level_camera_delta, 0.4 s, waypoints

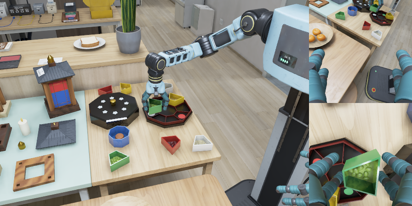R 4 699 981, 0 100 -1, -100 -1 -4, 69, tips 19 -42 131, 19 43 131, -19 36 132, -19 -35 132. L 350 515 422, -54 54 65, 69 -15 70, 112, tips 19 66 131, 19 -66 131, -19 -66 131, -19 66 131. Base. Camera 1611, 0 57 82, 100 0 0

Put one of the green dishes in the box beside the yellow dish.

R512500587501580499501t500500500i500500500m500484498r500516498 L500500500500500500500 B500500500
